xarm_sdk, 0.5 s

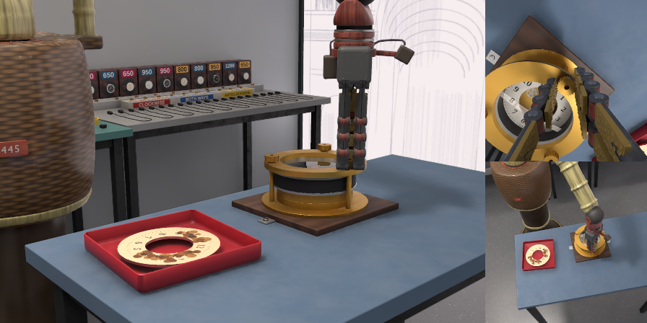R 530 508 110, 0 0 -100, 85 -52 0, 23. Camera 1341 -67 334, -88 41 -23, 43 90 -1
arm.set_servo_cartesian([529.9, 507.7, 109.5, -179.9, 0.2, 58.4])
arm.set_gripper_position(147)

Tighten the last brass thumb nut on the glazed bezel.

arm.set_servo_cartesian([531.5, 506.6, 109.7, -179.9, 0.2, 58.0])
arm.set_gripper_position(205)
